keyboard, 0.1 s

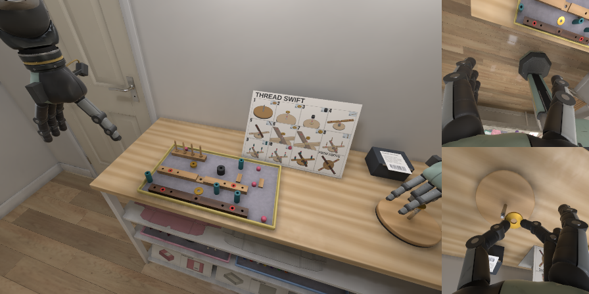R 591 493 347, -1 100 2, -99 -1 -14, 17, tips 0 -18 144, 23 79 145, 0 16 146, -23 79 145. L -316 261 370, 0 100 0, 99 0 -11, 126, tips 0 76 145, 23 -74 147, 0 -74 147, -23 -74 147. Base. Camera 617, 0 64 77, 100 0 0

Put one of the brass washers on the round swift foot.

R> d7 f3 w1 x14
